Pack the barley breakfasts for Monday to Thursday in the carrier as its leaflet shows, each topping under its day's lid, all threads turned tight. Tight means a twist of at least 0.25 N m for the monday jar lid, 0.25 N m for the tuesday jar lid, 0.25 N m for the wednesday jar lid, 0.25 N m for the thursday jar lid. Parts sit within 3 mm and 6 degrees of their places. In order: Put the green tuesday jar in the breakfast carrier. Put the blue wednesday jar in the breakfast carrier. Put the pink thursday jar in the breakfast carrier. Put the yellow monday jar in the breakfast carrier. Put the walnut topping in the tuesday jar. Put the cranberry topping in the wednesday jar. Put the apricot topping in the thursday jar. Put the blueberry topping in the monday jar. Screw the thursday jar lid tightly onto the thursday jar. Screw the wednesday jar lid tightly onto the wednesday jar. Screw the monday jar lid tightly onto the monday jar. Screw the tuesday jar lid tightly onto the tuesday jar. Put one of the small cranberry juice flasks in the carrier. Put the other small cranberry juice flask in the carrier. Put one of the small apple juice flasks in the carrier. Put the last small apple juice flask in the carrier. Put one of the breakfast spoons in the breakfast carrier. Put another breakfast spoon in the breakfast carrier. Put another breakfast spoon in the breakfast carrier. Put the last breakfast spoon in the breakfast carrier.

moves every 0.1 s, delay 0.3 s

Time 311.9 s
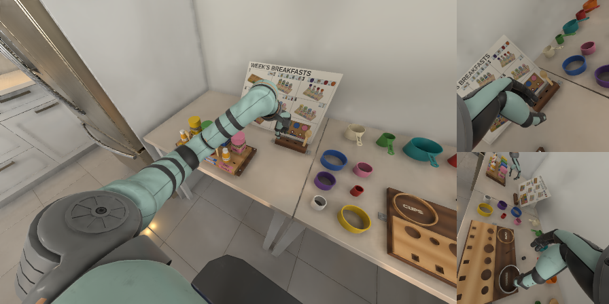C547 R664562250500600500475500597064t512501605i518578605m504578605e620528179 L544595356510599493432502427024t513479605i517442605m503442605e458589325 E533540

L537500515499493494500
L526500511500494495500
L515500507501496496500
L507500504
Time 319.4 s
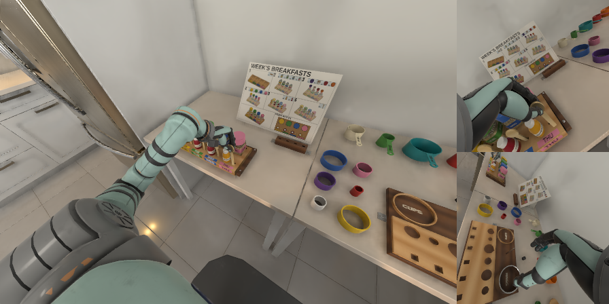C547 R664562251500600500475500597064t512501605i518578605m504578605e621528179 L494597343526596492445508417001t513468605i518454606m503455606e413600305 E533540

L498500499
hold
hold
hold
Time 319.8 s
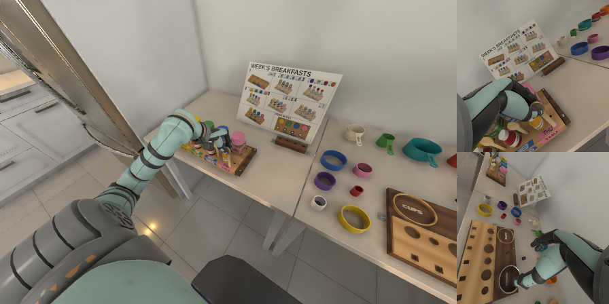C547 R664562251500600500475500597064t512501605i518578605m504578605e621528179 L491598342526596491445507417001t513468605i518454606m503455606e410600303 E533540

hold
L500499499
hold
L500499499
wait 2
L502500505
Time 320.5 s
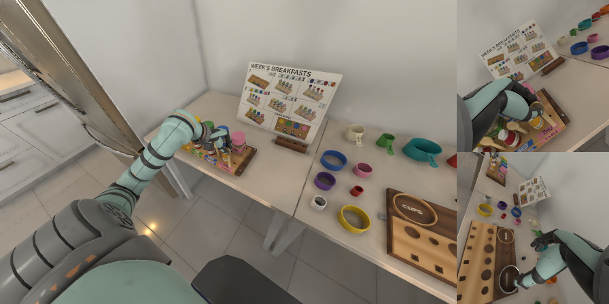C547 R664562251500600500475500597064t512501605i518578605m504578605e621528179 L491599342525596491445507417001t513468605i518454606m503455606e410600303 E533540

L506502509501500500500
L508503511
L507503512501500501500e513505505
L505502510
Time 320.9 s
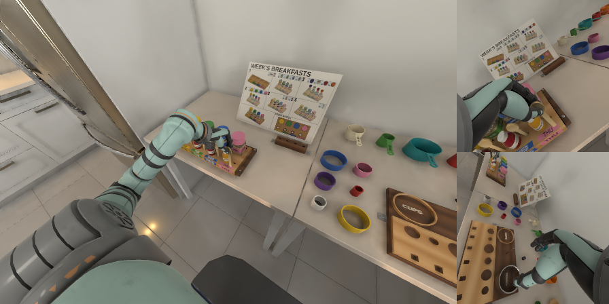C547 R664562251500600500475500597064t512501605i518578605m504578605e621528179 L492599343525596491445507417001t513468605i518454606m503455606e411600303 E533540

L504501506501500500500
L502500503
L500499501501500500500
L499499500
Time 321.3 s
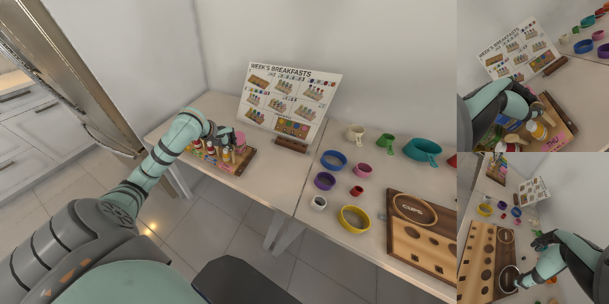C547 R664562251500600500475500597064t512501605i518578605m504578605e620528179 L495601348524597492444507417001t513468605i518454606m503455606e416602305 E533540

hold
hold
L498499499500499500500
L497500498
L498501498
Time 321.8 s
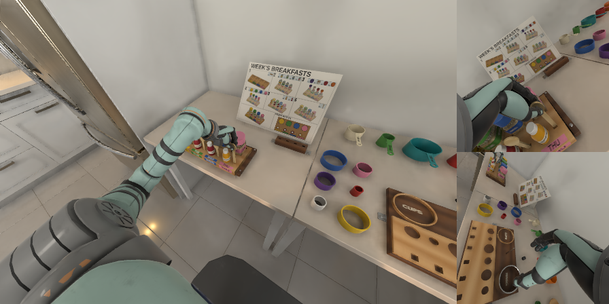C547 R664562251500600500475500597064t512501605i518578605m504578605e621528179 L496601349524597493444508417001t513468605i518454606m503455606e417602306 E533540

L499501500
L499501501t501495498i499504498m501503498
L499502501
L499502500
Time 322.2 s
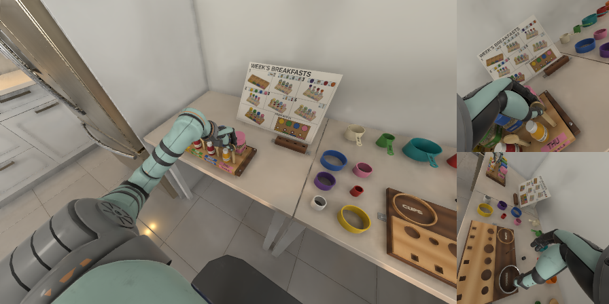C547 R664562251500600500475500597064t512501605i518578605m504578605e621528179 L495602348524597493445508417001t513468605i518454606m503455606e416603305 E533540

L499501500
L499501500i500504499m500501499
hold
hold
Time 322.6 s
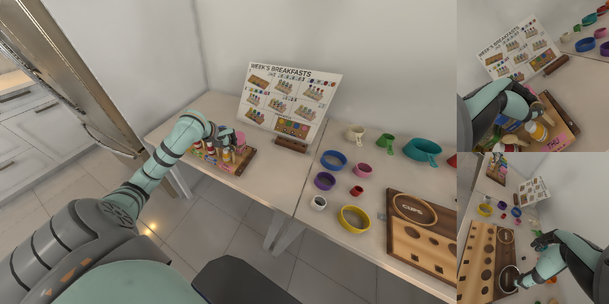C547 R664562251500600500475500597064t512501605i518578605m504578605e621528179 L495603349524597493445508417001t514468604i517455605m504455605e416603304 E533540

L499499499
hold
hold
L499502499500501500500
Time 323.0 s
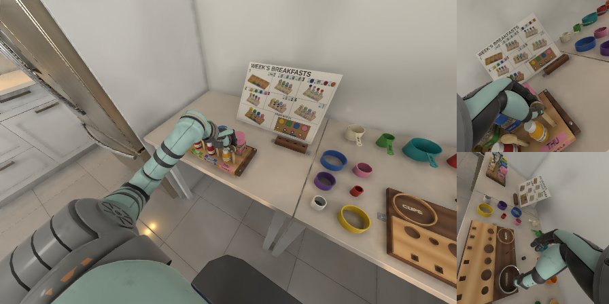C547 R664562251500600500475500597064t512501605i518578605m504578605e621528179 L495604349524597493445508417001t514468604i517455605m504455605e416604304 E533540

L499506499500502500500
L498508499
L498507498500499500500
L499505498
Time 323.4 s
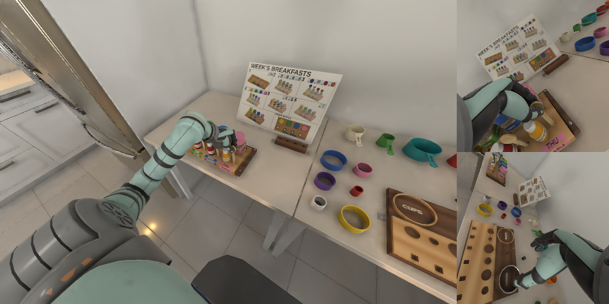C547 R664562251500600500475500597064t512501605i518578605m504578605e621528179 L496605349524597493444508417001t514468604i517455605m504455605e416604303 E533540

L499503499
hold
L499500500
hold
